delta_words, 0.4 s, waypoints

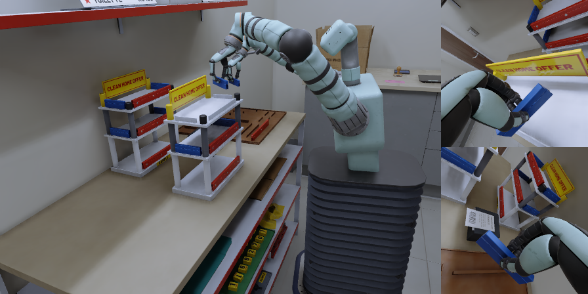R 47 346 1571, 0 100 -1, -88 0 -48, 6, tips 13 29 105, 18 48 106, 4 48 105. L -16 255 1172, 0 100 0, 88 0 47, 6, tips 13 -29 104, 18 -47 105, 3 -47 105. Base. Camera 1507, -2 40 91, 100 5 0

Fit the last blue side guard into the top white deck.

R left 1 near 1 tipaway 0 close 6t501508498i500494498m500497499 L left 1 near 2 tipaway 0 close 6t501493498i500505498m500503498 B507524562
